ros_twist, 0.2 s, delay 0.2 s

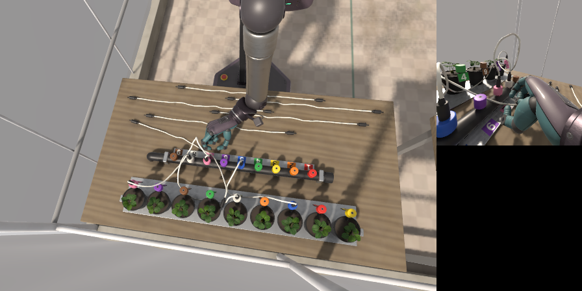R 610 -101 41, 68 -18 -71, 22 -87 44, 10, tips 18 29 106, 18 65 108, 6 43 74, -10 40 66, -21 39 60. Base. Camera 865 16 909, -30 -11 -95, -15 99 -7

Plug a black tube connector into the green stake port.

twist: {linear: {x: 0.039, y: -0.008, z: -0.038}, angular: {x: 0.00, y: 0.00, z: 0.00}}
gripper: {position: 0.010}
thumb: {thumb_x: 0.000, thumb_y: 0.000, thumb_z: 0.000}
index: {index_x: 0.000, index_y: 0.000, index_z: 0.000}
middle: {middle_x: 0.000, middle_y: 0.000, middle_z: 0.000}
ring: {ring_x: 0.000, ring_y: 0.000, ring_z: 0.000}
little: {little_x: 0.000, little_y: 0.000, little_z: 0.000}
cmd_vel: {linear: {x: 0.000, y: 0.000}, angular: {z: 0.00}}
